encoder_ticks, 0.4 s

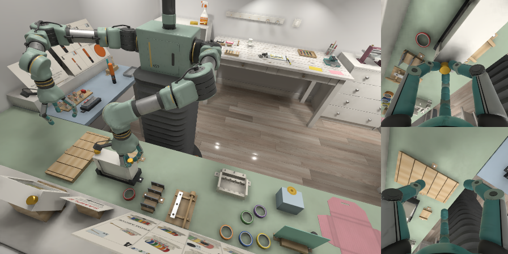R joints 101 61 -103 106 -119 101 14, 474 -351 189, 4 -1 -100, -100 1 -4, 85, tips 0 -51 147, 44 25 147, -43 25 146. L joints 98 11 -113 77 -102 85 -75, 558 37 136, 0 0 -100, -38 -93 0, 18, tips 0 17 146, 12 -10 146, -17 -6 146. Torso joints 411. Base. Camera 911 360 742, -71 -17 -68, -29 95 6
3200,2740,875,3259,694,3199,2209,85,0,-51,147,44,25,147,-43,25,146,3165,2175,768,2922,893,3016,1197,18,0,17,146,12,-10,146,-17,-6,146,411,0,0,2048

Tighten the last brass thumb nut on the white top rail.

3200,2740,875,3259,694,3200,2209,85,0,-51,147,44,25,147,-43,25,146,3164,2175,768,2920,892,3018,1215,3,-1,-7,132,-7,16,126,18,0,124,411,0,0,2048
